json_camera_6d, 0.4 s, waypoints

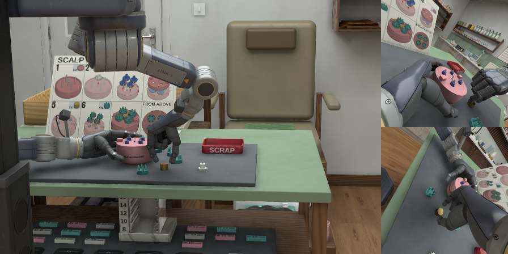R -70 83 1681, 3 96 27, -93 -8 36, 17, tips 15 24 124, 16 69 125, 7 43 74, -10 40 66, -21 39 60. L -166 59 1760, 94 29 -17, -27 38 -88, 96, tips 15 21 118, 21 -115 119, 4 -115 120, -12 -116 116, -28 -111 97. Base. Camera 485, -1 -98 -22
{"right": {"position": [-0.070, 0.083, 1.681], "rotation": [-0.366, 0.263, -0.893, -0.930, -0.075, 0.359], "gripper": 0.017, "thumb": [0.015, 0.024, 0.124], "index": [0.016, 0.069, 0.125], "middle": [0.007, 0.043, 0.074], "ring": [-0.010, 0.040, 0.066], "little": [-0.021, 0.039, 0.060]}, "left": {"position": [-0.166, 0.059, 1.760], "rotation": [0.187, -0.879, -0.439, -0.275, 0.383, -0.882], "gripper": 0.096, "thumb": [0.015, 0.021, 0.118], "index": [0.021, -0.115, 0.119], "middle": [0.004, -0.115, 0.120], "ring": [-0.012, -0.116, 0.116], "little": [-0.028, -0.111, 0.097]}, "base": [0.000, 0.000, 0.000]}

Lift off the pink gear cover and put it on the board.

{"right": {"position": [-0.084, 0.020, 1.693], "rotation": [-0.244, 0.235, -0.941, -0.968, -0.114, 0.222], "gripper": 0.011, "thumb": [0.015, 0.027, 0.124], "index": [0.016, 0.065, 0.125], "middle": [0.007, 0.043, 0.073], "ring": [-0.010, 0.040, 0.066], "little": [-0.021, 0.039, 0.060]}, "left": {"position": [-0.166, 0.059, 1.760], "rotation": [0.187, -0.878, -0.440, -0.275, 0.383, -0.882], "gripper": 0.096, "thumb": [0.015, 0.021, 0.118], "index": [0.021, -0.115, 0.119], "middle": [0.004, -0.115, 0.121], "ring": [-0.012, -0.116, 0.116], "little": [-0.028, -0.112, 0.096]}, "base": [0.000, 0.000, 0.000]}
